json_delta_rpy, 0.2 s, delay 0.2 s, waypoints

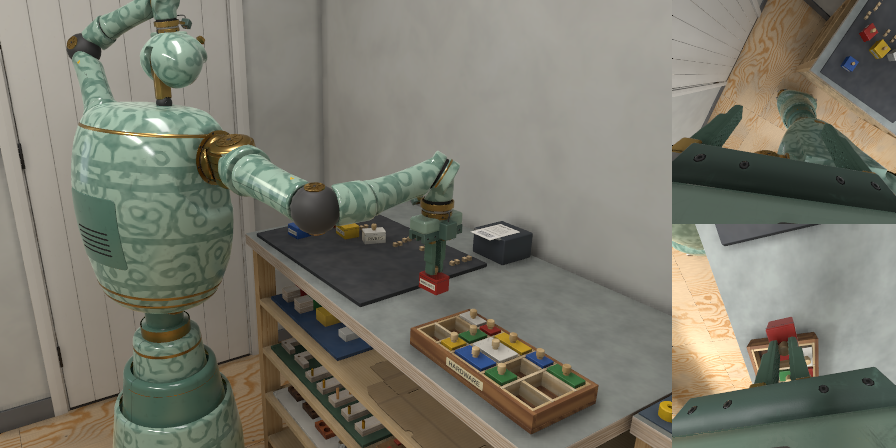R 255 -643 141, -1 -1 -100, 97 -26 0, 13. L 286 239 485, 10 0 -100, 0 -100 0, 110. Base. Camera -803 -1235 680, 73 59 -34, 63 -78 -1

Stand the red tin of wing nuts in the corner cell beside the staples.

{"right": {"position": {"x": -80.6, "y": -56.2, "z": -16.3}, "rotation": {"roll": -0.2, "pitch": 0.4, "yaw": -0.5}, "grip": 0.00}, "left": {"position": {"x": 0.8, "y": 0.2, "z": -0.1}}, "base": {"forward": -0.2, "left": -0.2, "turn_left": 0.0}}
